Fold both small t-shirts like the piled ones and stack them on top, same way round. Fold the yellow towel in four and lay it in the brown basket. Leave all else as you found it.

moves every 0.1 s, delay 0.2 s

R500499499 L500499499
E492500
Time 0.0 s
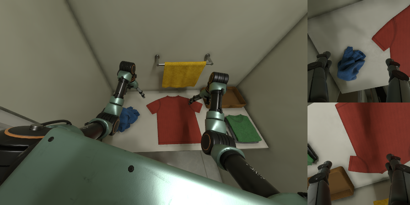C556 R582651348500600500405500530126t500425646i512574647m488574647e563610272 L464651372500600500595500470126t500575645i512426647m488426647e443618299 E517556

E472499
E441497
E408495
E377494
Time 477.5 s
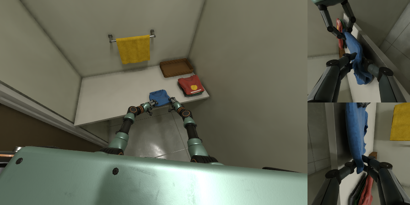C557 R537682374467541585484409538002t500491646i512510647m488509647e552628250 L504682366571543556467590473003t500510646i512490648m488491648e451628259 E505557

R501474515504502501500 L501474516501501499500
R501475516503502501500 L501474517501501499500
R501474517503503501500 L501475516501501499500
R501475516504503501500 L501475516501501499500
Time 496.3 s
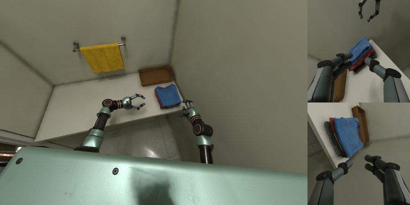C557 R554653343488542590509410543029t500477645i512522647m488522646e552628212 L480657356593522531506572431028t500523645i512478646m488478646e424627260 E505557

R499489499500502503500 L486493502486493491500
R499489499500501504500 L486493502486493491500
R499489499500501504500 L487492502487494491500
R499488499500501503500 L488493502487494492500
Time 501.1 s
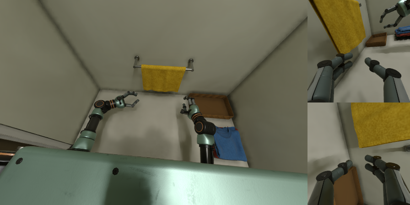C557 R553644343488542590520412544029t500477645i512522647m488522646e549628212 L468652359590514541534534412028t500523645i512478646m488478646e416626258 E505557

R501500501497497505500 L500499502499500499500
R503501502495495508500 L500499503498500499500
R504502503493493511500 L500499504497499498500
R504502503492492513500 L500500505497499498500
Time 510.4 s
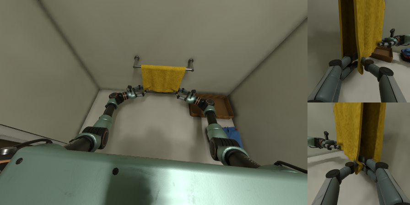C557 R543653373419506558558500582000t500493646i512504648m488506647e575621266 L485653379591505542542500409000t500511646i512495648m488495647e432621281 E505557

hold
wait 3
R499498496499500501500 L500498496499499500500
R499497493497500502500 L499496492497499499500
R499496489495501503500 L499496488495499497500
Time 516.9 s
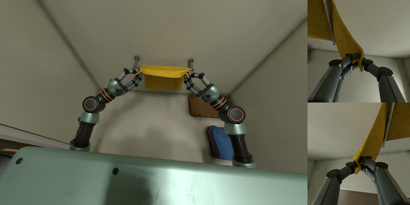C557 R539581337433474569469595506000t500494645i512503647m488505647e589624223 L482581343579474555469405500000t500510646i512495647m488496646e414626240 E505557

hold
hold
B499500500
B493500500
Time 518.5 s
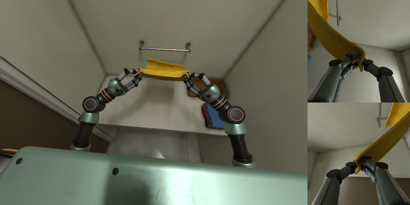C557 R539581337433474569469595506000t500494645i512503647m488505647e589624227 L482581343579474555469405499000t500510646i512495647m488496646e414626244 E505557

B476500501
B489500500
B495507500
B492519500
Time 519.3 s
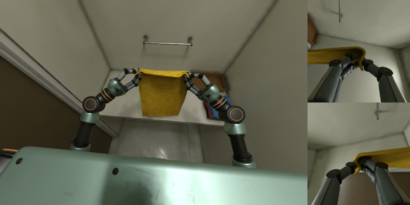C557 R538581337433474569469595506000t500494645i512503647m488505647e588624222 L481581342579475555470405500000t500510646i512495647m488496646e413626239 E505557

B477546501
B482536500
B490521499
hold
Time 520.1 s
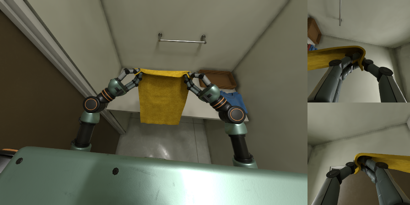C557 R540581337433474569469595506000t500494645i512503647m488505647e589624223 L482581343579474555469405500000t500510646i512495647m488497646e414627240 E505557

hold
hold
hold
hold
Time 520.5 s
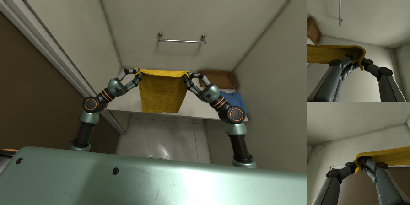C557 R540580337433474569469595506000t500494645i512503647m488505647e590624223 L482581343579474555469405500000t500510646i512495647m488497646e415626240 E505557

hold
hold
hold
hold
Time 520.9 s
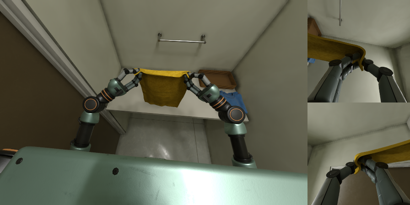C557 R539581337433474569469595506000t500494645i512503647m488505647e589624223 L482581343579474555469405500000t500510646i512495647m488497646e414626240 E505557

hold
hold
hold
hold
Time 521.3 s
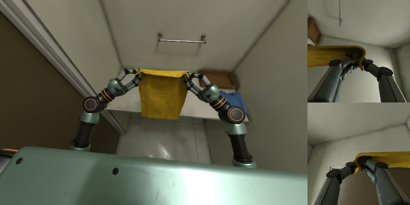C557 R539581337433474569469595506000t500494645i512503647m488505647e589624223 L482581343579474555469405500000t500510646i512495647m488497646e414626240 E505557

hold
hold
hold
hold
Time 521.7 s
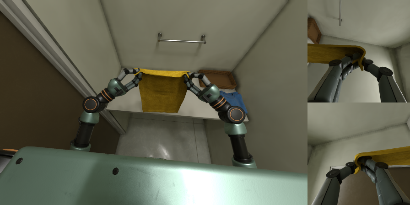C557 R539581337433474569469595506000t500494645i512503647m488505647e589624223 L482581343579474555469405500000t500510646i512495647m488497646e414626240 E505557

hold
hold
hold
hold
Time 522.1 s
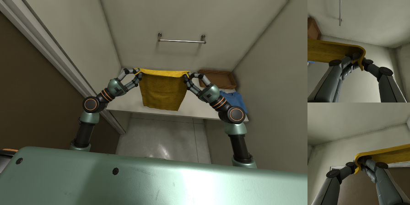C557 R539581337433474569469595506000t500494645i512503647m488505647e589624223 L482581343579474555469405500000t500510646i512495647m488497646e414626240 E505557

hold
hold
hold
hold
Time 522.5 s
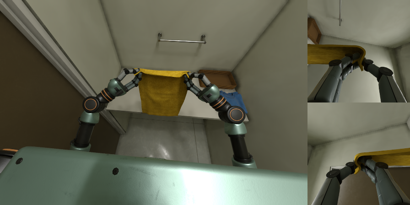C557 R539581337433474569469595506000t500494645i512503647m488505647e589624223 L482581343579474555469405500000t500510646i512495647m488497646e414626240 E505557

hold
hold
hold
hold
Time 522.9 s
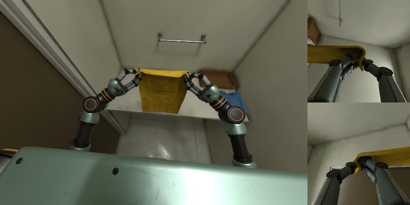C557 R539581337433474569469595506000t500494645i512503647m488505647e589624223 L482581343579474555469405500000t500510646i512495647m488497646e414626240 E505557

hold
hold
hold
hold
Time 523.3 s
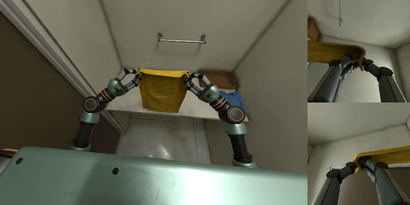C557 R539581337433474569469595506000t500494645i512503647m488505647e589624223 L482581343579474555469405500000t500510646i512495647m488497646e414626240 E505557

hold
hold
hold
hold
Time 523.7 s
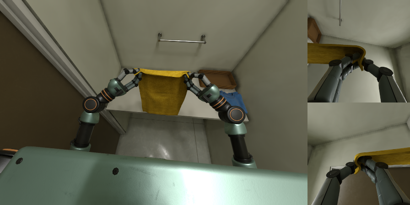C557 R539581337433474569469595506000t500494645i512503647m488505647e589624223 L482581343579474555469405500000t500510646i512495647m488497646e414626240 E505557

hold
hold
hold
hold
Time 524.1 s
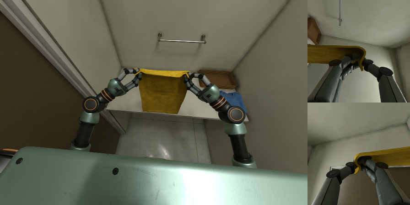C557 R539581337433474569469595506000t500494645i512503647m488505647e589624223 L482581343579474555469405500000t500510646i512495647m488497646e414626240 E505557

hold
hold
hold
hold
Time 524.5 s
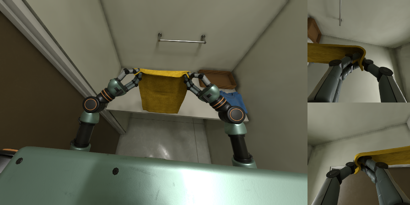C557 R539581337433474569469595506000t500494645i512503647m488505647e589624223 L482581343579474555469405500000t500510646i512495647m488497646e414626240 E505557

hold
hold
hold
hold
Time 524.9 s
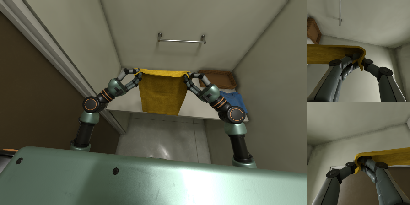C557 R539581337433474569469595506000t500494645i512503647m488505647e589624223 L482581343579474555469405500000t500510646i512495647m488497646e414626240 E505557

hold
hold
hold
hold
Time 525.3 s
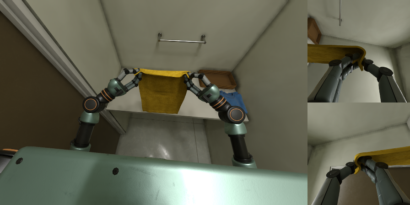C557 R539581337433474569469595506000t500494645i512503647m488505647e589624223 L482581343579474555469405500000t500510646i512495647m488497646e414626240 E505557

hold
hold
hold
hold
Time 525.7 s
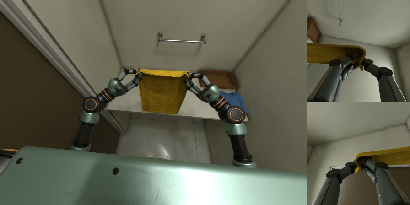C557 R539581337433474569469595506000t500494645i512503647m488505647e589624223 L482581343579474555469405500000t500510646i512495647m488497646e414626240 E505557

hold
hold
Lm500521488
hold
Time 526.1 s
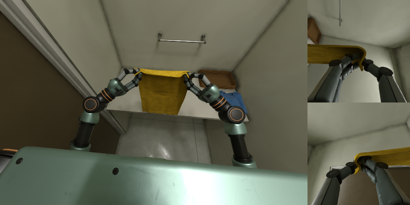C557 R539581337433474569469595506000t500494645i512503647m488505647e589624223 L482581343579474555469405500000t500510646i512495647m488497646e414626240 E505557

hold
hold
hold
hold
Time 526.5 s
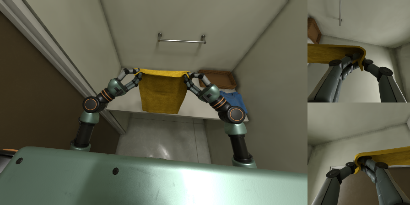C557 R539581337433474569469595506000t500494645i512503647m488505647e589624223 L482581343579474555469405500000t500510646i512495647m488497646e414626240 E505557

hold
hold
hold
hold
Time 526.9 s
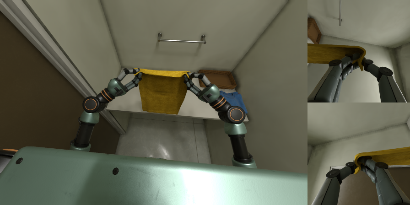C557 R539581337433474569469595506000t500494645i512503647m488505647e589624223 L482581343579474555469405500000t500510646i512495647m488497645e414626240 E505557

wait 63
R500504499499500499500 L500504499500500501500
R500510498 L500510499499500501500
R500517498498500498500 L499517499498500502500
R500521498497500497500 L499521498498500503500
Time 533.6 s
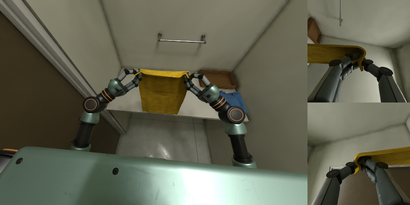C557 R539582337432475569470595505000t500494645i512503647m488505647e589624223 L482582343579475555470405500000t500510646i512496647m488497645e414626240 E505557

R500521499497500497500 L499522498498500504500
R500522499497500497500 L500522499498501503500
R500523500497500497500 L500522501498501503500
R501522502497500497500 L500522503498500503500
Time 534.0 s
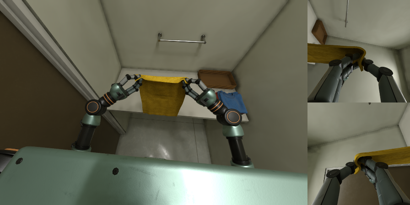C557 R539591337432480570473596502000t500494645i512503647m488505647e588624221 L482591343580480556474404503000t500510646i512495647m488497645e414626237 E505557

R501520505498500497500 L500521506498500504500
R501519508498500497500 L500520509498500503500
R501518511497500498500 L500517511498500503500
R501517514497500498500 L501517513498500502500
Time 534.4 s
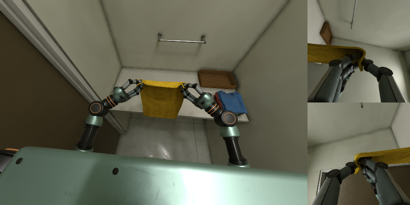C557 R540600339431485571477597499000t500494645i512503647m488505647e585625220 L482600345582485556478403506000t500510646i512495647m488497645e416627236 E505557

R501516515497500498500 L501516515498500502500
R502515515497500498500 L501516515497500502500
R502515515497500498500 L501515515497500503500
R502515515497500499500 L501515515497500503500
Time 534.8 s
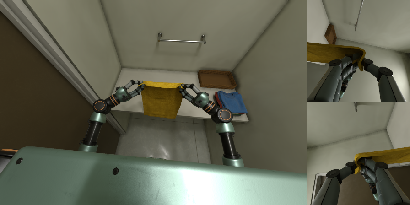C557 R540608345430490571480598494000t500494645i512503647m488505647e581627224 L483608351582489556481402509000t500510646i512495647m488497645e420628240 E505557

R501516515497500499500 L501515515498500502500
R502516516497500498500 L501516516498500502500
R502515516497500498500 L501516516497500502500
R502515515497501498500 L501515516497500502500
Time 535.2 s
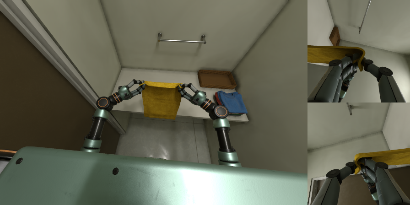C557 R541615352430494571482598490000t500494645i512503647m488505647e579628231 L483615358583494556484402513000t500510646i512495647m488497645e423629246 E505557

R502515515497501498500 L501515515497500502500
R501516515497500498500 L501515515498499502500
R501515516497500499500 L501515515498499502500
R502515516497500499500 L501515515497500503500
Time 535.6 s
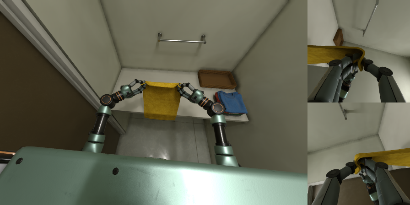C557 R542621359430499572484598486000t500494645i512503647m488505647e576629237 L484621365583498556487402517000t500510646i512495647m488497645e426629252 E505557

R502515515497500498500 L501515516
R501515515497500498500 L501515516498500502500
R501515516497501498500 L501515516497499502500
R502515516497501498500 L501514516497500502500
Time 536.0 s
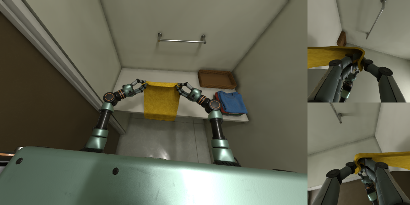C557 R542628365430503571486597482000t500494645i512503647m488505647e575628244 L485628371583502556490402520000t500510646i512495647m488497645e429628258 E505557

R502515515497500498500 L501515515498500502500
R502515516 L501515516498500502500
R502515516498500499500 L501515516498499503500
R502514516497501498500 L501514516498499503500
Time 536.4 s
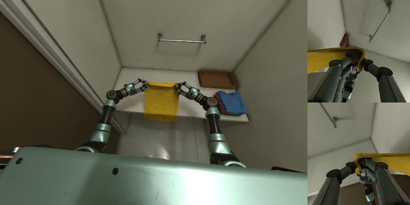C557 R543635373430507571488597478000t500494645i512503647m488505647e573627251 L485635378582507556492403523000t500510646i512495647m488497645e431627265 E505557

R501515516497501498500 L501515516497500502500
R501514516497500498500 L501515516497500502500
R502515515497500498500 L501515516498500502500
R502514516497500498500 L501515515498500502500
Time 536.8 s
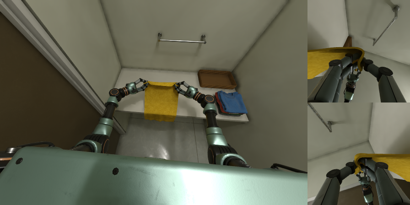C557 R543642380431511571490596475000t500494645i512503647m488505647e572625259 L486642386582511556495404527000t500510646i512495647m488497645e434625273 E505557

R502515516 L501514515498499502500
R502514516498501498500 L501514515498499503500
R501511512498501498500 L501511512498500502500
R501507507498500499500 L500507508
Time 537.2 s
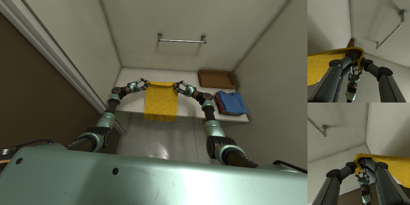C557 R544649387431514570492596472000t500494645i512503647m488505647e572620268 L487648392582515556497404529000t500509646i512495647m488497645e436621281 E505557

R501503502 L500503503499500501500
hold
hold
hold
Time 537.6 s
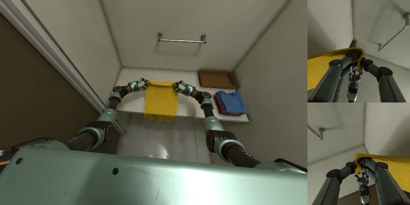C557 R545652390431517570493595470000t500494645i512503647m488505647e572617273 L487652395582517555499405531000t500509646i512495647m488497645e437617287 E505557

R500499499 L499499499
hold
hold
hold
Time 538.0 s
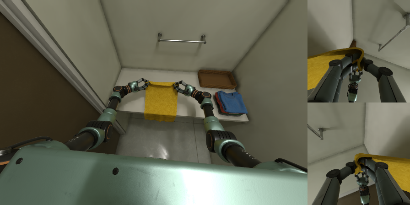C557 R545652390431517570493595470000t500494645i512503647m488505647e571617274 L487652396581517555499405531000t500509646i512495647m488497645e437617287 E505557

hold
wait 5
B502500500
B512500500
B526500500
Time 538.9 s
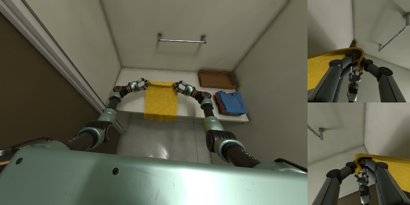C557 R545652390431517570493595470000t500494645i512503647m488505647e571617274 L487652396581517555499405531000t500509646i512495647m488497645e437617287 E505557

B539500500
B545500500
B542500500
R500498499500500499500 B532500500
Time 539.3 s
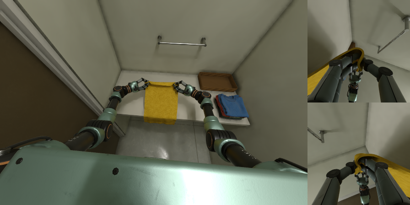C557 R545651391431517570493595470000t500494645i512503647m488505647e571617274 L487651397581517556499405531000t500509646i512495647m488497645e437617287 E505557

B516500500
hold
hold
hold
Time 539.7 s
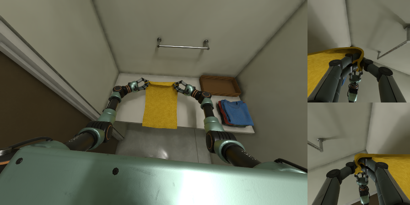C557 R544652388431518570494595469000t500494645i512503647m488505647e571617270 L487652394581518555499405531000t500509646i512495647m488497645e437617283 E505557

hold
R500503505
hold
hold
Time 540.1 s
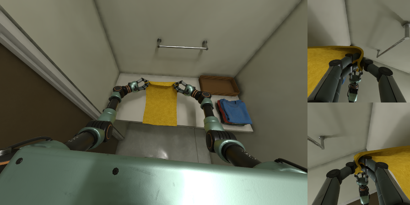C557 R545651390431518570494595470000t500494645i512503647m488505647e572617274 L487651396581517555499405531000t500509646i512495647m488497645e437617288 E505557

hold
hold
hold
hold
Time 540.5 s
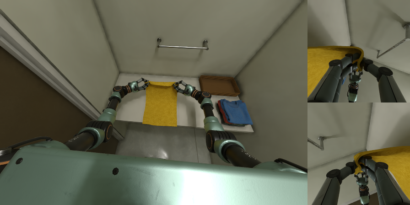C557 R545652390431518570494595470000t500494645i512503647m488505647e571617273 L487652396581517555499405531000t500509646i512495647m488497645e437618287 E505557

hold
hold
L500498498
hold
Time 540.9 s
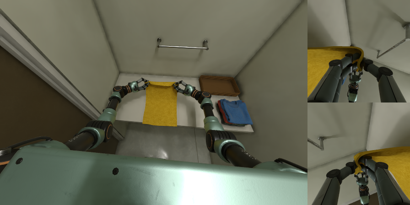C557 R545652390431518570494595470000t500494645i512503647m488505647e571617273 L487652396581517555499405531000t500509646i512495647m488497645e437617287 E505557

hold
hold
hold
hold
hold
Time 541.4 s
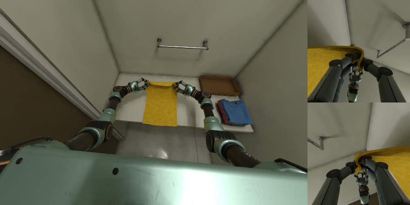C557 R545652390431518570494595470000t500494645i512503647m488505647e571617274 L487652396581517555499405531000t500509646i512495647m488497645e437617287 E505557

hold
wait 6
R499498494 L499498493
R499498488 L499498488500501501500
R499499481499499499500 L499499481
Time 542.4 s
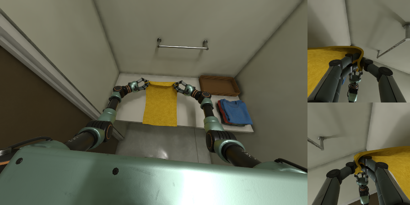C557 R545652390431518570494595470000t500494645i512503647m488505647e571617273 L487652396581517555499405531000t500509646i512495647m488497645e437617287 E505557

R499498477499498499500 L499498478499501501500
R499499476499498499500 L498499475499501501500
R499500476499498499500 L498499476499502501500
R499503478499498498500 L499504477499502503500
